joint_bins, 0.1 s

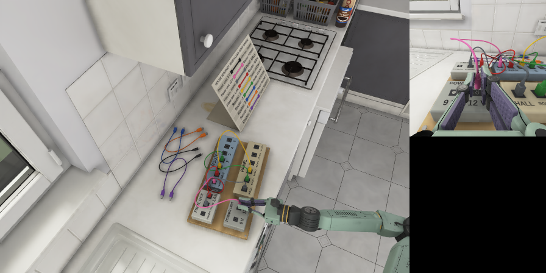R joints 115 86 -87 132 -144 21 53, 703 -266 93, 99 1 -14, 1 -100 2, 11. Torso joints 612. Base. Camera 609 254 1197, 25 -56 -79, -94 -33 -6

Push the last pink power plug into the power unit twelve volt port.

128 130 127 128 130 129 128 0 128 128 128 128
